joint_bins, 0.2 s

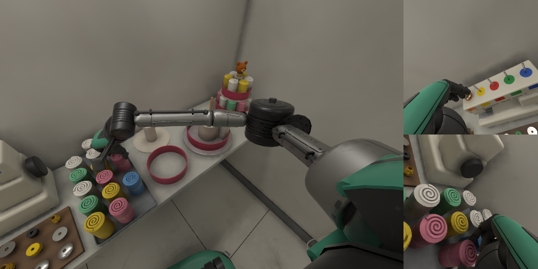R joints 78 21 -83 95 49 -59 19, 518 81 85, 17 -11 -98, 55 83 0, 25, tips 15 18 124, 15 74 126, 6 44 71, -10 40 63, -21 39 57. L joints 113 105 -71 133 79 -97 54, 352 418 340, 1 0 -100, -86 -51 -1, 96, tips 15 12 123, 21 -106 124, 4 -106 125, -13 -107 122, -28 -104 102. Torso joints 239. Base. Head -24 39. Camera 134 -34 512, 62 -32 -72, -40 -91 5

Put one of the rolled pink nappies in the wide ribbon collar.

129 129 129 129 129 127 128 28 128 128 128 128 128 128 128 128 128 128 128 128 128 128 128 128 128 128 128 128 128 128 255 128 128 128 128 128 128 128 128 128 128 128 128 128 128 128 128 128 128 128 128 128
